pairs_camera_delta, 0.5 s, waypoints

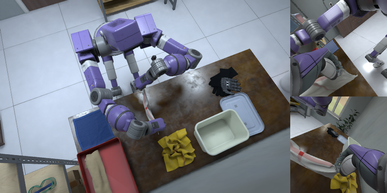R 66 163 1037, 8 32 94, 94 -34 4, 0, tips 16 44 121, 23 53 124, 6 55 124, -10 43 56. L -14 -61 1120, 10 32 94, 94 -34 2, 0, tips 16 -42 122, 23 -55 125, 6 -54 124, -10 -43 56. Base. Camera 1200, 0 -35 -94

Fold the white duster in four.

R: position x=+19 y=+1 z=+21 rotation rx=+1.2 ry=+4.1 rz=-1.3 thumb thumb_x=+0 thumb_y=+5 thumb_z=-1 index index_x=+0 index_y=-2 index_z=-1 middle middle_x=+0 middle_y=-3 middle_z=-2 ring ring_x=+0 ring_y=+0 ring_z=+1 | L: position x=+16 y=+2 z=+23 rotation rx=+0.9 ry=+3.0 rz=-1.7 thumb thumb_x=+1 thumb_y=-7 thumb_z=-2 index index_x=-1 index_y=+5 index_z=-1 middle middle_x=+0 middle_y=+4 middle_z=-2 ring ring_x=+0 ring_y=+0 ring_z=+0 | base forward=+0 left=+0 turn_left=+0.0
